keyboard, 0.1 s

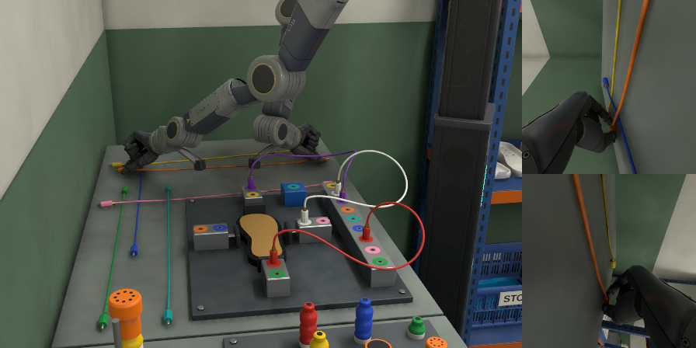R 152 583 1535, 75 63 18, -13 -12 98, 0, tips 12 38 124, 16 61 126, 6 44 71, -10 40 63, -21 39 57. L -346 582 1467, -77 64 -4, 14 11 -98, 1, tips 12 -34 124, 16 -57 126, 7 -44 68, -10 -40 61, -21 -39 55. Base. Camera 593, 0 38 93, 100 0 0

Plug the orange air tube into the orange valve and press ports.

R> r1 little 0 0 -1 L> r1 x1
